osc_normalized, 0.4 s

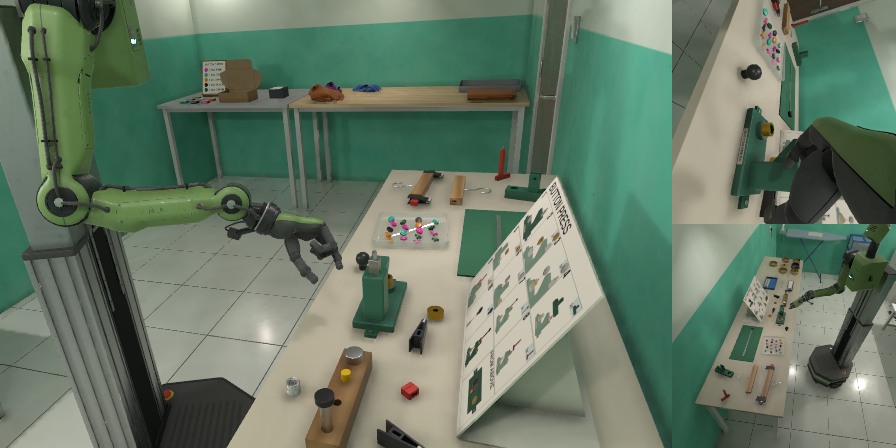R 476 -282 115, 42 -54 -73, 82 56 6, 30, tips 15 16 124, 15 78 125, 6 43 74, -10 40 66. Base. Camera 445 -1094 574, 6 91 -41, 99 -10 -6

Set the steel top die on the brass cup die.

[0.004, -0.571, -0.034, -0.103, 0.014, -0.096, 0.37, 0.000, 0.000, 0.000, 0.000, 0.000, 0.000, 0.000, 0.000, 0.000, 0.000, 0.000, 0.000, 0.000, 0.000, 0.000]
